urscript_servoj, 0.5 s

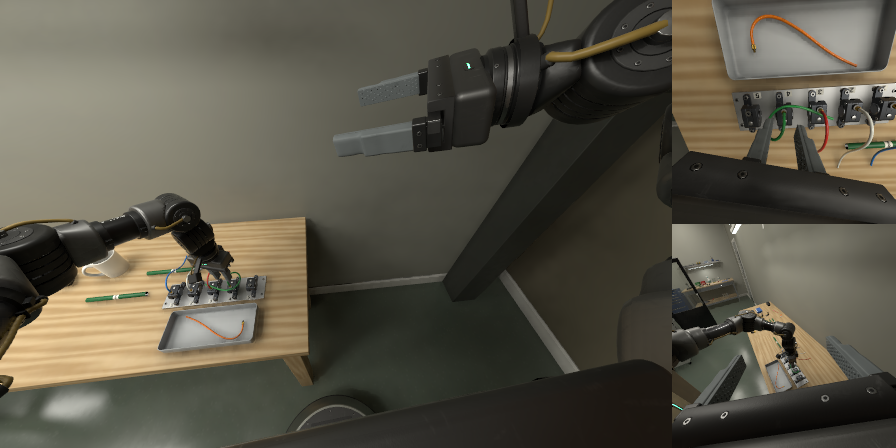R joints 105 49 -46 144 -57 0 -42, 387 -82 1526, 41 86 -29, 91 -41 7, 110. L joints 77 33 -99 77 -72 -7 115, 563 293 976, 0 0 -100, 33 94 0, 30. Torso joints 932. Base. Head -9 47. Camera 129 -13 1628, 68 -11 -73, -16 -99 0
servoj([1.8324, 0.8602, -0.8068, 2.5106, -0.9947, 0.0079, -0.7416]) # right
rq_move(0) # right
servoj([1.3404, 0.5675, -1.7220, 1.3392, -1.2583, -0.1282, 2.0004]) # left
rq_move(186) # left
set_torso([0.932])
set_base([0.000, 0.000, 0.0000])
set_head([-0.1596, 0.8140])

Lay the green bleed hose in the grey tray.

servoj([1.8332, 0.8594, -0.8069, 2.5094, -0.9953, 0.0083, -0.7417]) # right
servoj([1.4340, 0.5478, -1.9207, 1.3864, -1.1356, -0.0353, 0.8397]) # left
set_base([0.000, 0.000, -0.0001])
